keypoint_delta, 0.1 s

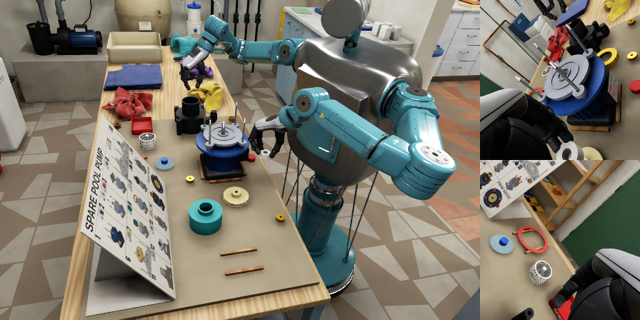R -137 521 1155, 0 100 1, -83 1 -55, 10, tips 15 29 124, 16 65 125, 6 43 74. L 114 538 784, 0 100 0, 85 0 -52, 23, tips 15 -27 124, 24 -64 126, 6 -65 125. Base. Camera 735, 4 59 81, 100 -7 0

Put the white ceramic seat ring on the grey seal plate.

R500500500496500497503500502t500500500i500500500m500500500 L479444523488500508514500492t501493498i499504499m500502499 B500500500
